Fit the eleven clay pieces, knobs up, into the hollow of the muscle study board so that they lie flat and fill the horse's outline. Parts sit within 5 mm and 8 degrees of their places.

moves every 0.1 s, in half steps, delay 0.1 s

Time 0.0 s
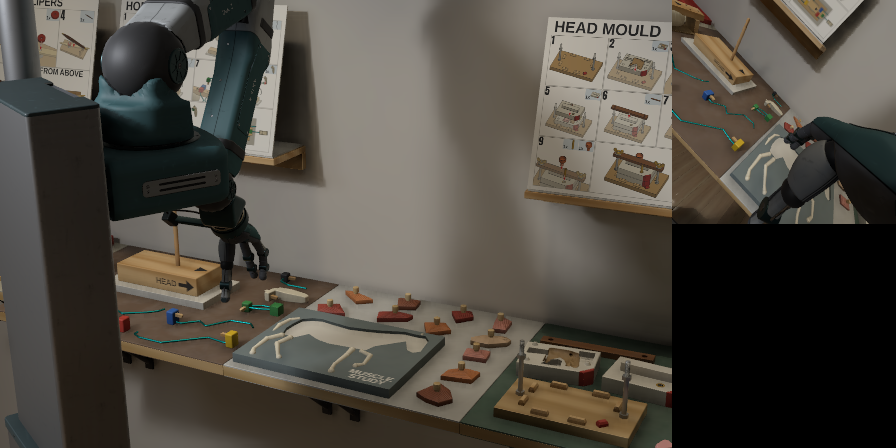C518 R459662674500600500540500591096t515488623i521606624m504606625e467532685

hold
Rm500498500
Ri498500500m500481499
Ri496500500m500456485
Ri495500500m501445462
Rm502459456
Ri498500500m502483469
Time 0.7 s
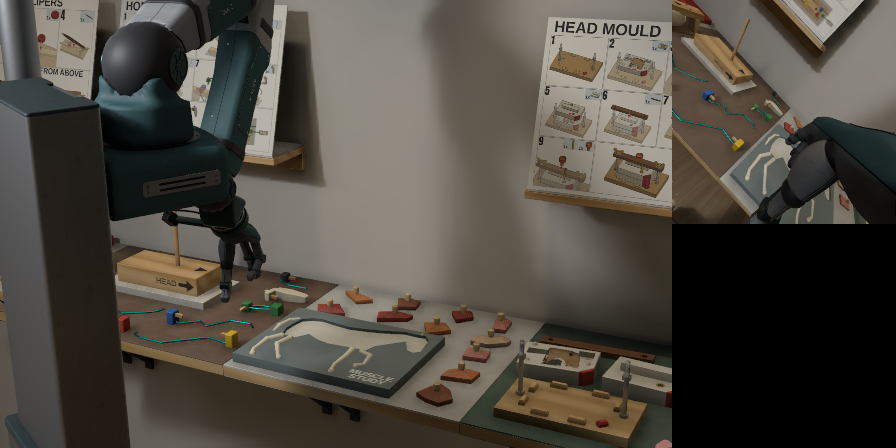C518 R459662674500600500540500591073t515488623i516605624m505548591e467532685

hold
Rm500499494
Rt500501500i499499500m500500496
R502500499t500511501i499489501m500500497
R507500496500504500500t500515501
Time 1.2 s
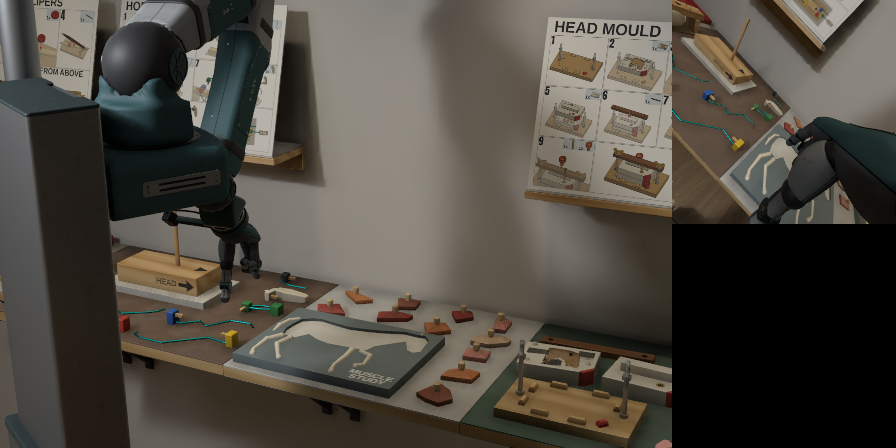C518 R459662674500600500540500591066t515491624i515601625m506544575e468532685

R524500489500510500500t500515501i500486501
R544500480500520500500t500513500i501487500
R565500472500530500500t500513500i501487500
R582500464500536500500t500513500i500488500
R594500460500540500500t500512500i500488500
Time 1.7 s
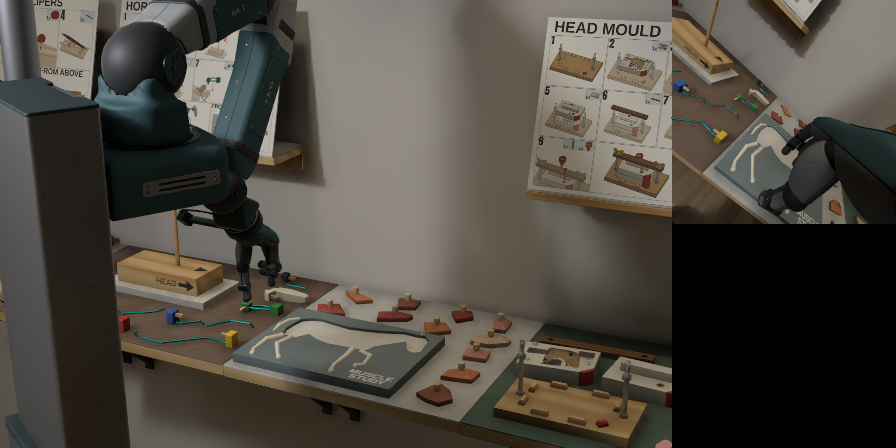C518 R471662669499600501558500582033t515514624i516580625m506544575e481531677

R599500457498540499500t500509500i500488500
R599498455499538498500t500509500i500489500
R599498455499536498500t500509500i500495500
R599500455500534500500t500503500i500496500
R599504455500532500500t500504500
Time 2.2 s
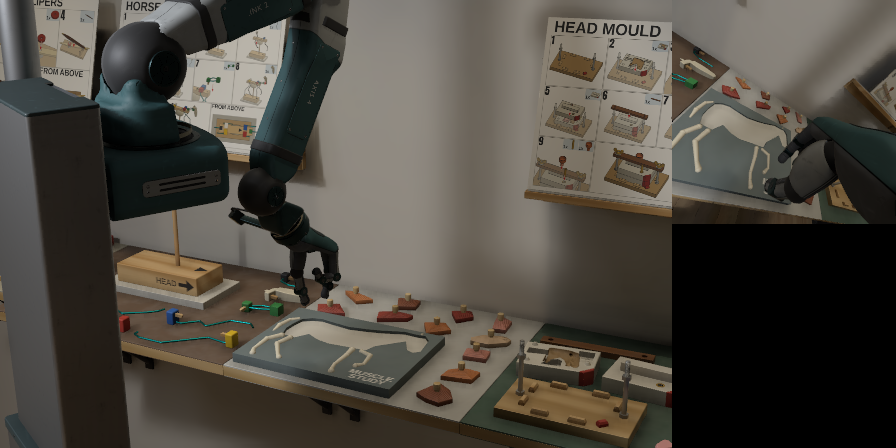C518 R496662659499600500581500558014t515527625i516567625m506544575e500527657

R600512453498530499500t501507498i501491498m500500499
R598524453498528499500t500501500i500499500
R598538455501526498500t500508498i500492498m500500498
R598554455501524498500t499498501i499503501m500500501
R598564455498522499500m500500501
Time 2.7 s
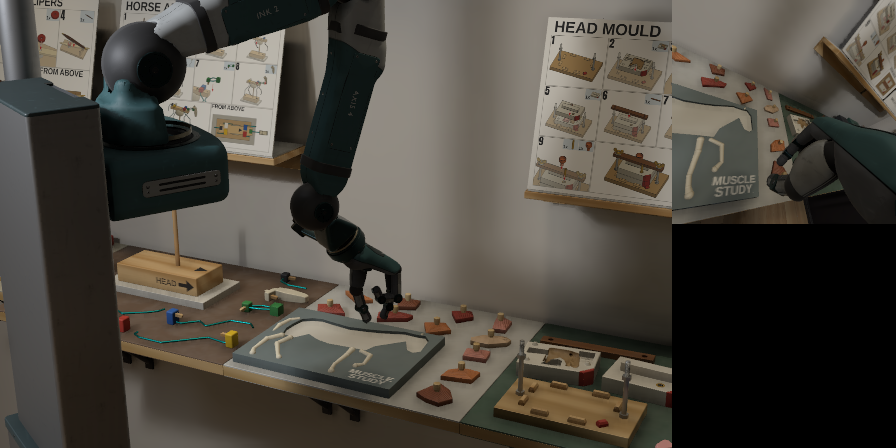C518 R521670648500600501593500536004t515533623i516560624m506544573e511531640

R596566454498520499500
R586560457499516498500
R574550464501514498500
R551536476500510500500
R529522486
